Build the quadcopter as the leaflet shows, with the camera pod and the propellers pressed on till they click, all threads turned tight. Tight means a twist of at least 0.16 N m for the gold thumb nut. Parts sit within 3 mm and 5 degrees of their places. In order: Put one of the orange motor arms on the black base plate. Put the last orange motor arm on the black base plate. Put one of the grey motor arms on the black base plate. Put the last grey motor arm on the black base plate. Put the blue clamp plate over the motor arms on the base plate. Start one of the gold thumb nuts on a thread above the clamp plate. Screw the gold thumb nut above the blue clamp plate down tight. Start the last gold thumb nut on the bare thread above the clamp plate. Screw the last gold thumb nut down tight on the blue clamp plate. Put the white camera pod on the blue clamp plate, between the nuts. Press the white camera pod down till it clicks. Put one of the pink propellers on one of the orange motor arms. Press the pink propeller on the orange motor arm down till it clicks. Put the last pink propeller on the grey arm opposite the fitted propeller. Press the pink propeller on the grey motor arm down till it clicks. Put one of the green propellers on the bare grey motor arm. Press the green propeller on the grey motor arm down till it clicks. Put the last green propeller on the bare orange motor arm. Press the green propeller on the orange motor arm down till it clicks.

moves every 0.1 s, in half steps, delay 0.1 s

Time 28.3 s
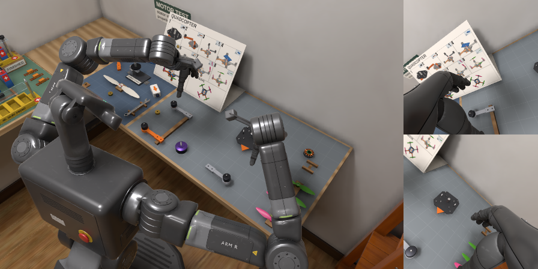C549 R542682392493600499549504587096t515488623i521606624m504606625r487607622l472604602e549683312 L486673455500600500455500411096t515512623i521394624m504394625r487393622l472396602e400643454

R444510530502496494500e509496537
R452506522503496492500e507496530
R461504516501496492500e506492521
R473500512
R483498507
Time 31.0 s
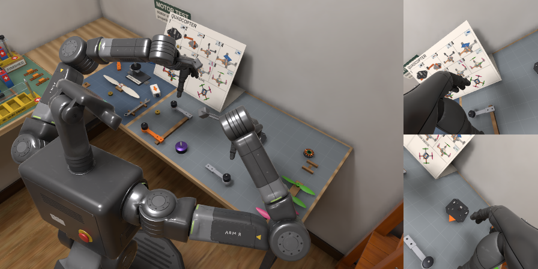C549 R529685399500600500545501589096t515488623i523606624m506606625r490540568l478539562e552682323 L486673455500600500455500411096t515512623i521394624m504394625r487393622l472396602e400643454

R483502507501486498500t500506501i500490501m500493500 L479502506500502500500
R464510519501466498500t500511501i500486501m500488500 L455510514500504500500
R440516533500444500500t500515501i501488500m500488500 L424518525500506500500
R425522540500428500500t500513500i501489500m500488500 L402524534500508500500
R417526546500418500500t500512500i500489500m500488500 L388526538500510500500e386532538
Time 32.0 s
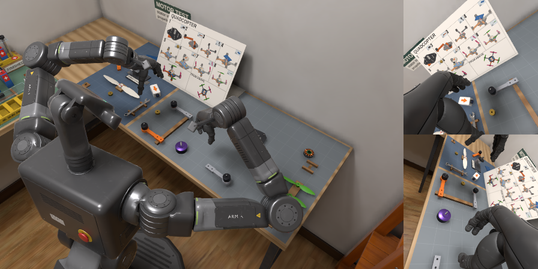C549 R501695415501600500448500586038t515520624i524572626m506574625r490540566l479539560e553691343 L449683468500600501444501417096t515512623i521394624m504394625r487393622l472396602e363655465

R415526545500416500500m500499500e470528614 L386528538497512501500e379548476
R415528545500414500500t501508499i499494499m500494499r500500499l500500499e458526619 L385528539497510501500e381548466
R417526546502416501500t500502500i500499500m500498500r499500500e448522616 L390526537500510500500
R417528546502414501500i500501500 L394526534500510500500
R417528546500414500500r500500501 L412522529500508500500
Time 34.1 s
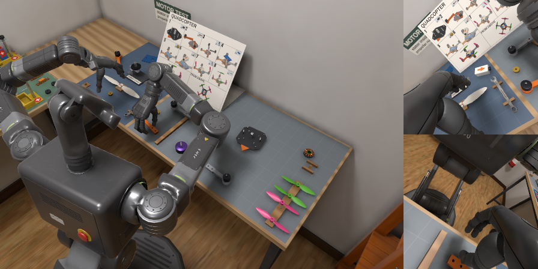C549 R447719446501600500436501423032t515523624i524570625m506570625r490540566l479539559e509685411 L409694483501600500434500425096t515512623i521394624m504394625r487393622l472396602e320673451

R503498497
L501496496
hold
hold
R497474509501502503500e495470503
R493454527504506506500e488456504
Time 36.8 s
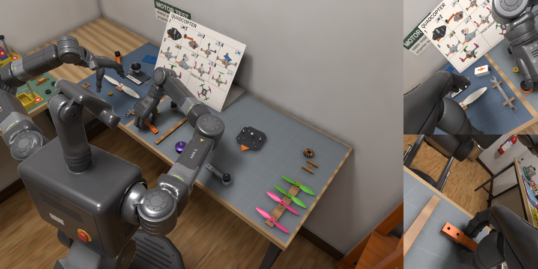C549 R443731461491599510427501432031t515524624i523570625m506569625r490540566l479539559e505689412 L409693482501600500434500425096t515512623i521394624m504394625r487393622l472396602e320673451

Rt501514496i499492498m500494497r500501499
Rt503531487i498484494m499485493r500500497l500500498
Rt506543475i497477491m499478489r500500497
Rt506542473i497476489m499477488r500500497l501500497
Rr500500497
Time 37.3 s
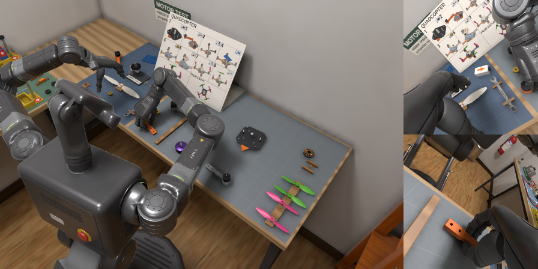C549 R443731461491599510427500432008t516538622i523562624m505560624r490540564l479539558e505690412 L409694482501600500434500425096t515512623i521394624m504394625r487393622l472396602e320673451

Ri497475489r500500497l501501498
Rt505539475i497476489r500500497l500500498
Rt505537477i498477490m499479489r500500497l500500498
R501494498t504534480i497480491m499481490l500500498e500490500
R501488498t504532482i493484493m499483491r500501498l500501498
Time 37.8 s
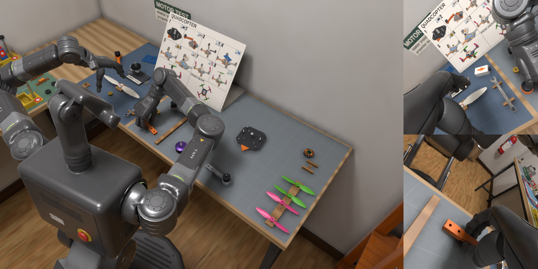C549 R443731461491599510427501432007t516537623i530558624m505560624r490540559l479540554e505689412 L409694482501600500434500425096t515512623i521394624m504394625r487393622l472396602e320673451

R501480498t504529486i492488496m502485493l500501498
R501474496t504527487m504487494r499501498
R501466498498500499500m502487494r499501499l500501499
R501460498493500496500t502525489i498485494m500488494
R499460497492500493500t501524489m500488494r500502499
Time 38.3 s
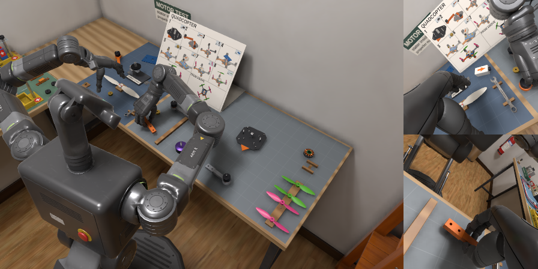C549 R443727461492599510427501432008t517538622i523562625m506560624r490541557l478541551e505686413 L409693482501600500434500425096t515512623i521394624m504394625r487393622l472396602e320673451

R499464497494500494500e481466506
R501476498e488472504
hold
Rt501526488i498485494m499487494
hold
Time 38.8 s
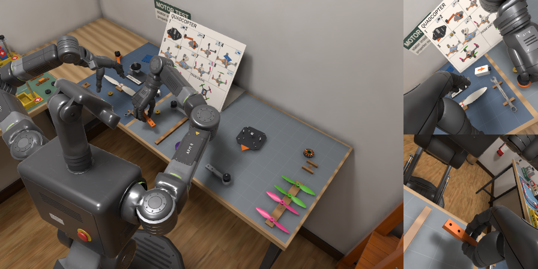C549 R443720461495600505427500432008t517537623i523561625m506560624r490543556l478542551e501680414 L409693482501600500434500425096t515512623i521394624m504394625r487393622l472396602e320673451

hold
R499468497e496470499
R499434496e492444499
R501402496e487422496
R501394496e478426497
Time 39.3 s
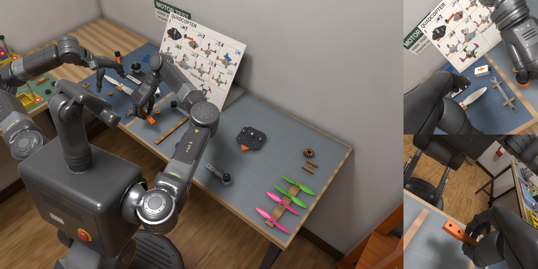C549 R443712461495600505427500432008t516537623i524561625m506560624r490543556l478542551e500671414 L409693483501600500434500425096t515512623i521394624m504394625r487393622l472396602e320673451

R501404498e475442498
R501428498t502525488i497486494e477462501
R501462496
R501484496
Rt502526488i498485494m499486493
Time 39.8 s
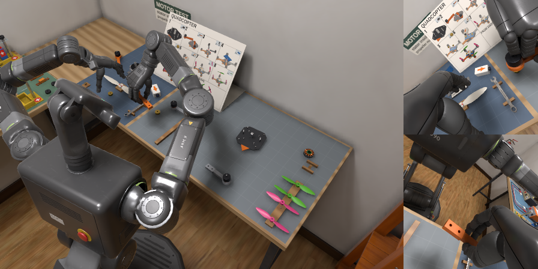C549 R443695461495600505427500432008t516537623i523561624m506560624r490543556l478542551e497662413 L409693483501600500434500425096t515512623i521394624m504394625r487393622l472396602e320673451

Rt502528487
hold
Rm500485492 B500501497
Rt502527487 B501503486
Rm501486492 B502507471
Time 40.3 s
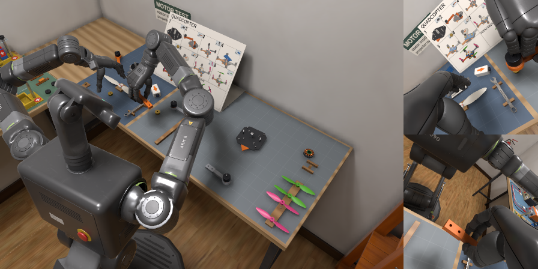C549 R443695461495600505426500432008t516537623i524561624m505560624r490543556l478542551e497662413 L409693483501600500433500426096t515512623i521394624m504394625r487393622l472396602e320673451

R503498499 B503511457
B504514446
B504515437
B505516431
B505517428
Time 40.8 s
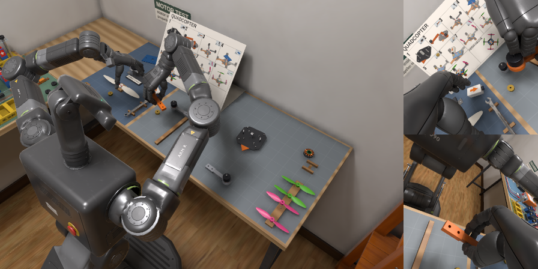C549 R459695459497600506415500448008t516537623i525560624m508560624r490543556l478542551e502662402 L430694487501600499420500440096t515512623i521394624m504394625r487393622l472396602e334673470

B505517431
B505516435
Rt503526487m498486493 B504514444
B503511454
B502508467
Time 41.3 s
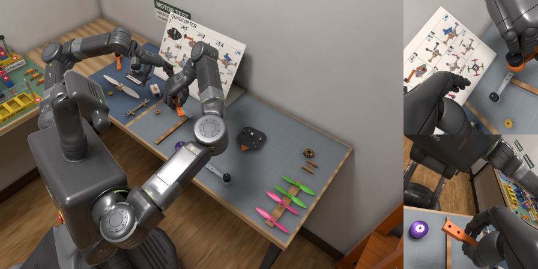C549 R478695451498600507405500470008t516537623i525560624m507560624r490543556l478542551e506662386 L456694486500600499408500461096t515512623i521394624m504394625r487393622l472396602e360673494

B501504481
Rt503527487i496485494
hold
hold
Rt503528486m498485492
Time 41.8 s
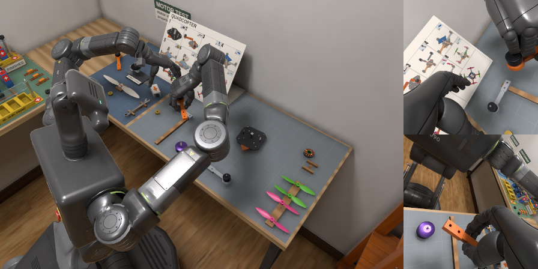C549 R482695449498600507403500475008t516537623i523561624m507560624r490543556l478542551e506662381 L462693484500600500406500466096t515512623i521394624m504394625r487393622l472396602e368673499

Rt503529485i498484493
hold
Rt504530485i498483493m499484492
Rt504531484
hold
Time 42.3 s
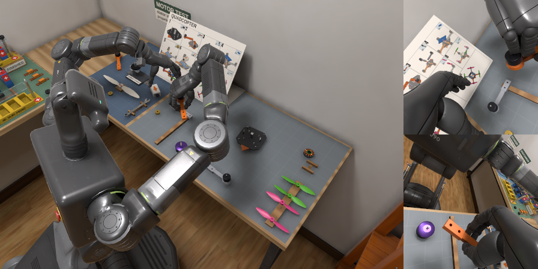C549 R482695449499600507403500475008t516537623i522561624m506559624r490543556l478542551e506662381 L462694484500600499406500466096t515512623i521394624m504394625r487393622l472396602e368673499

Rt503531484
hold
R506498494500508500500t503530485m499485492
R520502490500528500500
R539506484499550502500
R554508478499568502500e557502426
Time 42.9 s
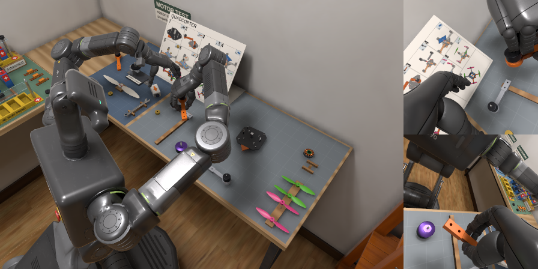C549 R483695448499600507402500482008t517537623i522561624m506559624r490543556l478542551e508662378 L461694484500600499406500466096t515512623i521394624m504394625r487393622l472396602e368673499

R563508475499578502500e557500412
R566510474499584504500e552496402
R564510473501584504500t502529485e543492403
R566510474501586503500e534486406
R566510474501584503500e524482411
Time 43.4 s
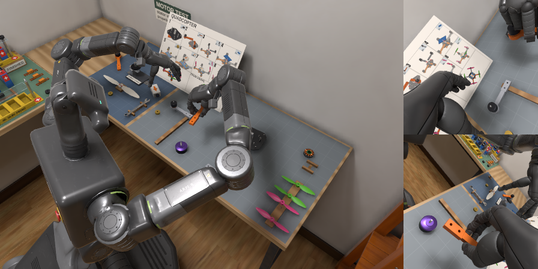C549 R500699442501600505415498553008t516537623i522561624m506559624r490543556l478542551e523661351 L462693484500600499406500466096t515512623i521394624m504394625r487393622l472396602e368673499

R566510474501584503500e515478418
R566510474501584504500e503468421
R565508476501584503500e498464432
R565510476503584503500e490456442
R565512476503586503500
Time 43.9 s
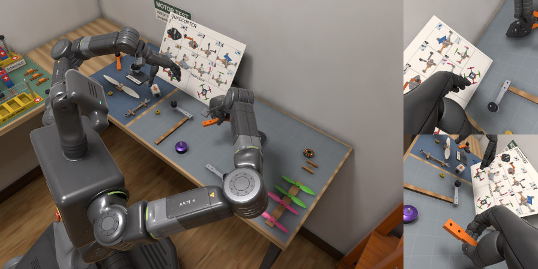C549 R515701437502600505465497594008t516537623i522561624m506559624r490543556l478542551e525655336 L462693484500600499406500466096t515512623i521394624m504394625r487393622l472396602e368672498

R565508476504586501500
R563510475502586501500
R563510475502586501500e470442502
R565510476502586501500t501530485e478462514
R567510476504586499500e487480521
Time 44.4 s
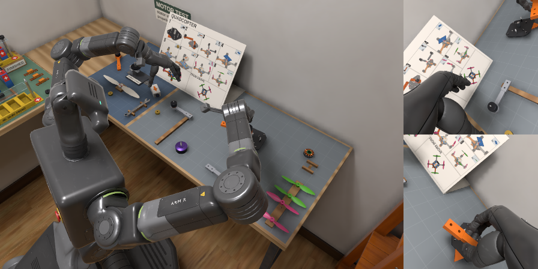C549 R533705431504600504544494590008t516537623i522561624m506559624r490543556l478542551e518640330 L462693484500600499406500466096t515512623i521394624m504394625r487393622l472396602e368673498

R565512476503586499500e500504525
R565522476503584499500e504512537
R561544476503580499500e507520549
R549560481503566499500t501529486i499484494e514536547
R527566488501538498500e519548536
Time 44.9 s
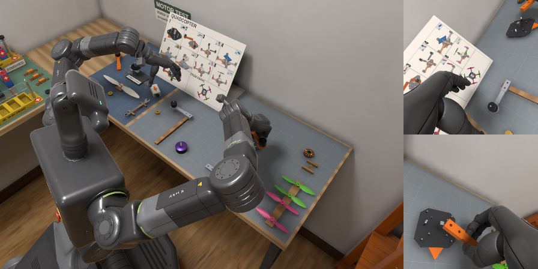C549 R548710426507600504589492546008t516537623i522561624m505559624r490543556l478542551e519642336 L462693484500600500406500466096t515512623i521394624m504394625r487393622l472396602e368673499

R510552495500516500500
R501526496500504500500
Rt502528487i497486495m500486493
R497498497t502527487
Rm499487493
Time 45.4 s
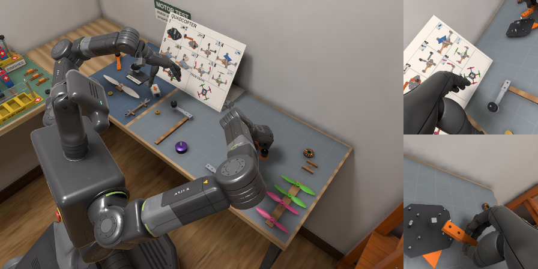C549 R552721424508600503595492529008t515537623i523560624m506560624r490543556l478542551e521649340 L462693484500600499406500466096t515512623i521394624m504394625r487393622l472396602e368673499

Rt501525489i499487495m499487494
R501500498499504502500
R499502496496510505500i499488495
R500512494496512507500t501524489m499488493
R501522496497510508500t502524490i498489496m499488494
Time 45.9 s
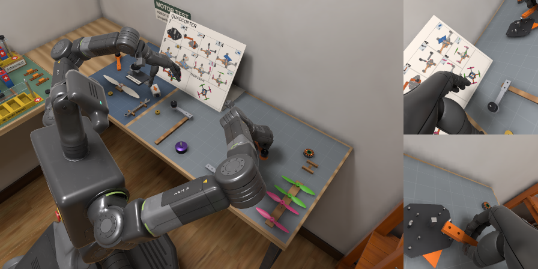C549 R552721424506600501596494526008t515536623i524559624m507560624r490543556l478542551e521649341 L462693484500600499406500466096t515512623i521394624m504394625r487393622l472396602e368673499

R501528496
R499526496t502525488i498488495m499487493
R499516496
hold
Rt503527488m499486493
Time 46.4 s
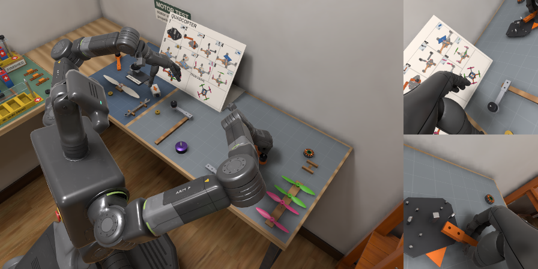C549 R552727424503600500597497522008t515537623i524559624m506560624r490543556l478542551e522652343 L462694484500600499406500466096t515512623i521394624m504394625r487393622l472396602e368673499

Rt503529486i497487494m499485492
Rt504529486i497486494
R499498497500502500500
R500498500498504499500t504530485
R500496500498506499500
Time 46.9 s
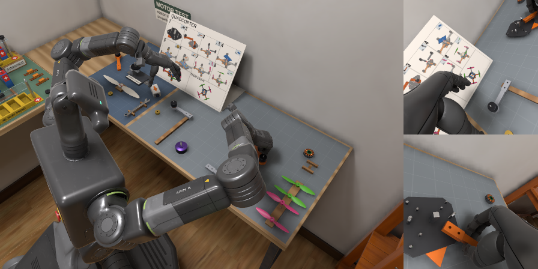C549 R552728424503600500598497522008t515537623i523559624m506560624r490543556l478542551e522652343 L462693484500600499406500466096t515512623i521394624m504394625r487393622l472396602e368673499

R500496500498508499500
hold
R499498497500504500500
hold
hold
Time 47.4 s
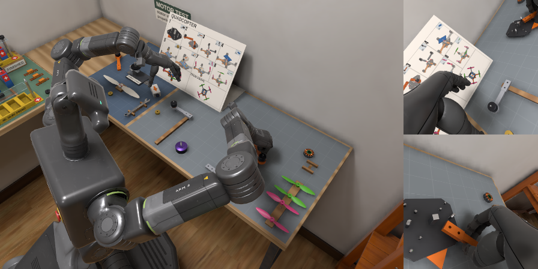C549 R552728424503600499598497517008t515537623i523560624m506560624r490543556l478542551e522652345 L462694484500600499406500466096t515512623i521394624m504394625r487393622l472396602e368673499

hold
R499496496500496500500
R499496496500494500500
hold
hold
hold
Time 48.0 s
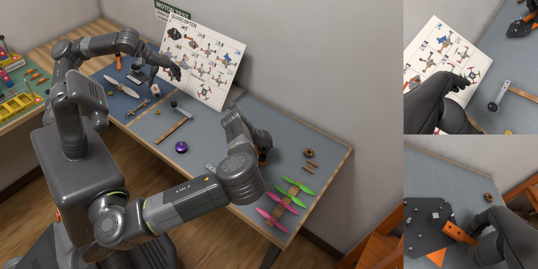C549 R552727424503600499598497519008t515537623i523560624m506560624r490543556l478542551e522652344 L462693484500600499406500466096t515512623i521394624m504394625r487393622l472396602e368673499

R501500498
R501502498501498498500
R501504498
R499504497
R499504497
R499506497
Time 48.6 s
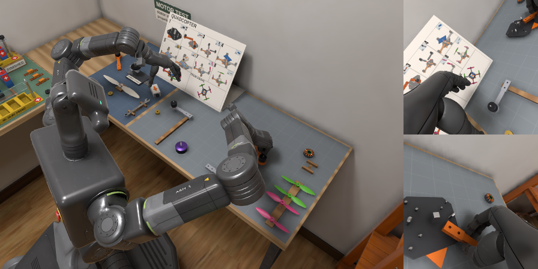C549 R552728424504600499598496520008t515537623i523560624m506560624r490543556l478542551e522653344 L462693484500600499406500466096t515512623i521394624m504394625r487393622l472396602e368673499

R499506497e497498508
R499504497
hold
hold
Rt505530485m499485492
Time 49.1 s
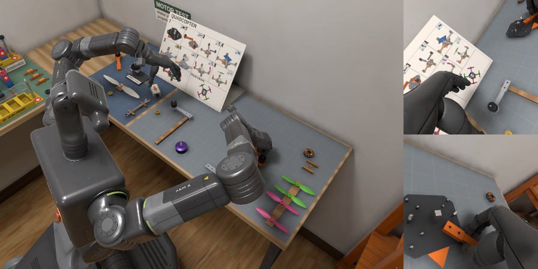C549 R552730424504600499598496520008t515537623i523560624m506560624r490543556l478542551e522653345 L462693484500600499406500466096t515512623i521394624m504394625r487393622l472396602e368673499

Rt504523490i499489496m499488494
Rt501508497i500496499m500496498
Rt499500500i500501500m500501500
Rt499499500i499501500m500501500
Rt499499500i499502500m500502500
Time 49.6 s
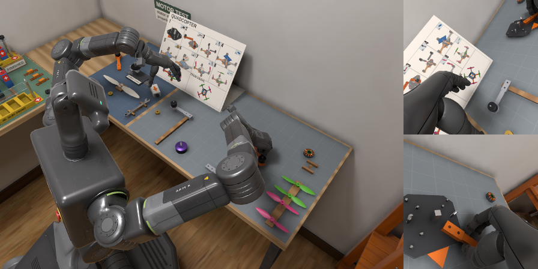C549 R552730424504600499598496520013t515534623i523562625m506562624r490543556l478542551e522653345 L462693484500600499406500466096t515512623i521394624m504394625r487393622l472396602e368673499

Rt500498500i500502500m500502500
Rt500493500i500506500m500506500r500499501l500499501
Rt500490501i500508501m500507501r500497503l501498503
Ri500506501r500498506l501498505
Rl500500504
R501496498m500501500r500500503l500500502
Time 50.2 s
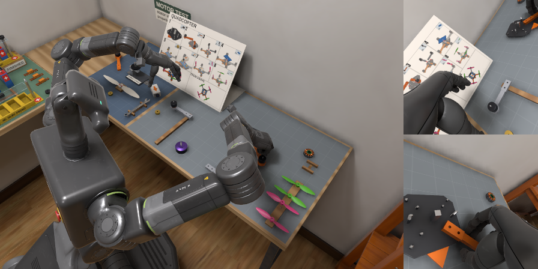C549 R552730424504600499598496520029t515525624i523570625m507569625r490540560l479539554e522653345 L462693484500600499406500466096t515512623i521394624m504394625r487393622l472396602e368673499

R501478498t500499500i501500500r500500502l500500502
R499456497r500500502
R499434496501500503500r500500502l500500502
R499424496501500504500r500500502
R501432496503500505500r500500502l501500502e491474490
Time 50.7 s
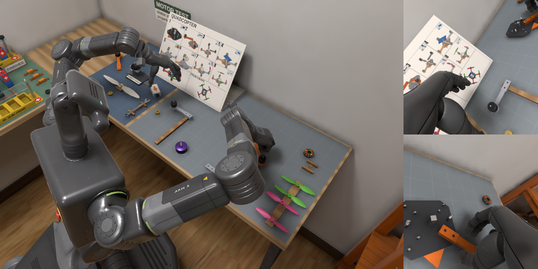C549 R552721424503600499598497520031t515524624i524570625m507570625r490540564l478539558e521649342 L462693484500600499406500466096t515512623i521394624m504394625r487393622l472396602e368673499

R501448498503500505500
R499470497
hold
hold
hold
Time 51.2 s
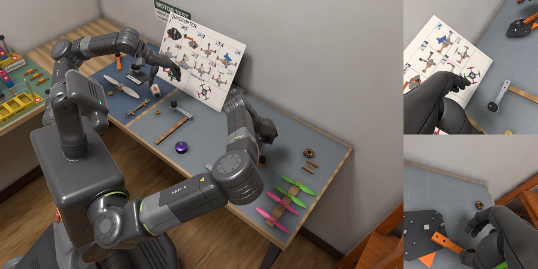C549 R552712424500600500598500520031t515524624i524570625m507570625r490540566l479539560e520646341 L461694484500600499406500466096t515512623i521394624m504394625r487393622l472396602e368673499

hold
Li501500500r500508501l500501501
Li502500500m501500500r500538496l502520507
Li502500500m502500500r502562471l505552498
Lr502552450l507561471
Lr503524452l505539452
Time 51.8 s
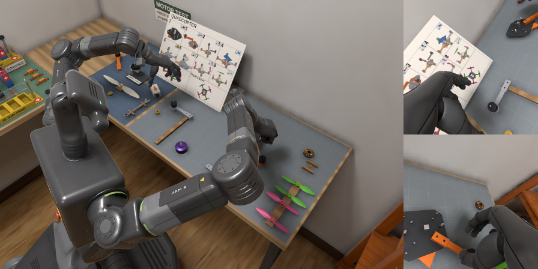C549 R552712424500600500598500520031t515524624i524570625m507570625r490540566l479539560e520646341 L462693484500600499406500466096t515512623i523395624m505394625r488449604l475437606e368673499

Ll502512465
Ll500500484
Ll500499495
L489498509t500495501i500509501m500506500
L473496531502502501500t500489501i500514501m500511500
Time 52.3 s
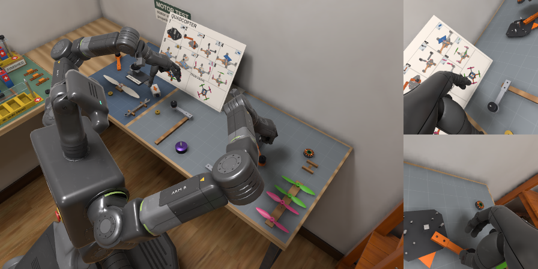C549 R552712424500600500598500520031t515524624i524570625m507570625r490540566l479539560e520646341 L461693484500600500406500466096t515512623i523395624m506394625r490460566l478461561e368673499

L452494555t500489501i501513500m500512500
L435494575504504501500t500487500i501511500m500512500
L422494588504504501500t500488500i500512500m500512500
L418492593506504502500t500488500i500513500m500512500
L419494595506504502500t500488500i500512500m500512500
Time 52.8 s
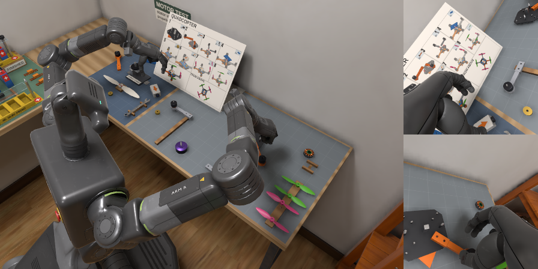C549 R552712424500600500598500520031t515524624i524570625m507570625r490540566l479539560e520646341 L447693502500600502405500468062t515493624i524418625m506414625r490460566l478461560e355677495

L419494595506506502500t500489500i500507500m500512500
L419496595t500490500i500505500m500510500
L417498595504504501500t500498500i500504500m500505500
L417502595506504502500t500497500m500503500
L417504595506506502500
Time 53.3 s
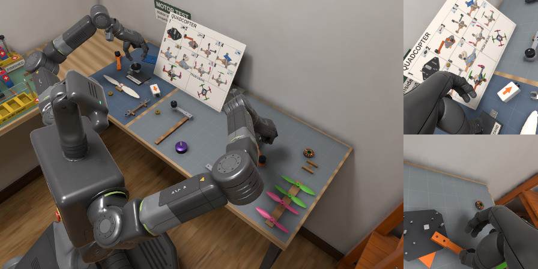C549 R552712424500600500598500520031t515524624i524570625m507570625r490540566l479539560e520646341 L425693529499600506404500472036t515480624i524429625m506429625r490460566l478461560e342680489

L420508593506506502500t501486498i499506499m500507498r500500498l501500498
L419510595506504502500t500499500i500501500m500501500r500500499l501500499
L420512593506504502500t500501500i500498500m500498500
L420514593506504502500r500500501l500500501
L424524588506504502500
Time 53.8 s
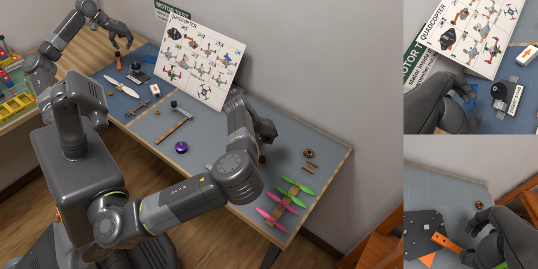C549 R552712424500600500598500520031t515524624i524570625m507570625r490540566l479539560e520646341 L406696551498600509403500476030t515476624i524430625m506430625r490460565l479461559e341680488

L428544581506504502500
L440568566506504502500
L459588545
L478590522
L491576508
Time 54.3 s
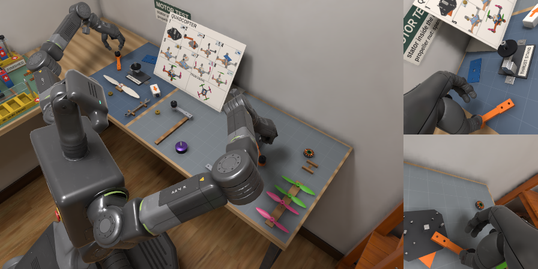C549 R552712424500600500598500520031t515524624i524570625m507570625r490540566l479539560e520646341 L392712568498599512402500479032t515476624i524429625m506429625r490460566l479461560e344681490

L498548499
hold
hold
L499496496
hold
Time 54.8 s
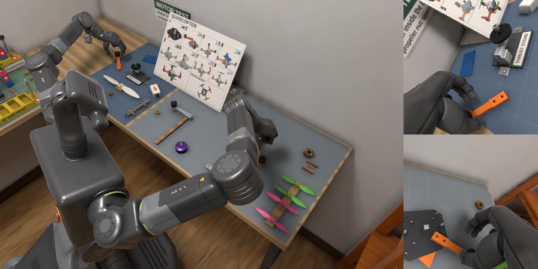C549 R552712424500600500598500520031t515524624i524570625m507570625r490540566l479539560e520646341 L391720569497599512402500479032t515476624i524429625m506429625r490460566l479461560e343682489

L499500497
L503508497
L506520496
L504534495501500498500
L501540496
